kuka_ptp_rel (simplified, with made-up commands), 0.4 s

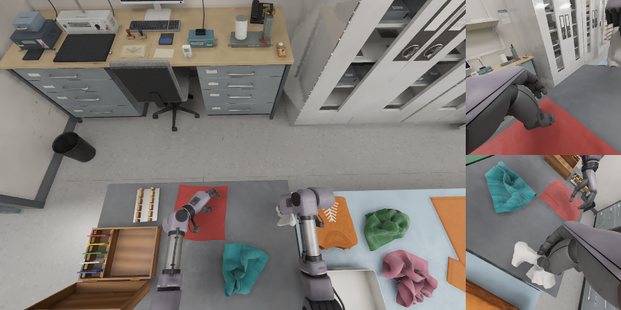R joints -10 2 110 21 -100 -85, 313 -255 956, 0 -32 -95, 1 95 -32, 0, tips 15 42 123, 21 55 125, 5 53 125, -12 43 56, -28 40 51. L joints -13 -4 92 53 -48 -51, 374 82 890, 8 -47 -88, -86 42 -30, 43, tips 15 -18 124, 23 -76 125, 5 -76 125, -11 -40 66, -27 -37 59. Torso joints 687. Base. Camera 220 -2 1777, 41 -1 -91, -3 -100 0

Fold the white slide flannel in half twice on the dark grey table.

R: PTP_REL {A1 0.60, A2 -2.40, A3 1.25, A4 -7.67, A5 -2.24, A6 -1.35}
L: GRIP(43.1)
